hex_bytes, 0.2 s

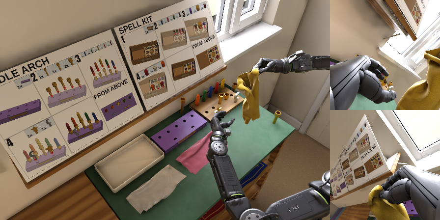R 370 681 872, -75 14 -65, -65 0 76, 0, tips 12 36 104, 19 42 105, 2 40 106, -11 38 102, -24 40 92. L 269 851 784, 76 9 64, 64 1 -77, 35, tips 13 -16 105, 18 -63 105, 3 -63 105, -11 -64 102, -23 -65 92. Base. Camera 1091, 0 72 70, 100 0 0

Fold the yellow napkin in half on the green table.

800800800800800800FFF80080080080080080080080080080080080080080080079F8137EF80080080091D800800800800800800800800800800800800800800800800800800
